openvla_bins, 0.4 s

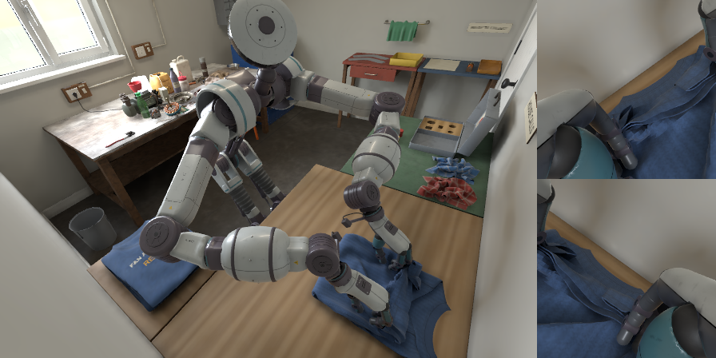R 281 377 715, 18 80 58, 83 19 -52, 20, tips 21 37 152, 30 77 154, 6 78 154. L 397 274 832, 15 81 57, -74 -29 61, 10, tips 22 -43 152, 30 -73 154, 6 -73 154. Base. Camera 797, -8 -77 -63

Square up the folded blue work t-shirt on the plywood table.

133 130 125 130 125 131 83 128 122 128 128 133 128 128 134 129 133 131 124 132 125 130 58 128 133 129 128 123 128 128 123 129 128 128 128
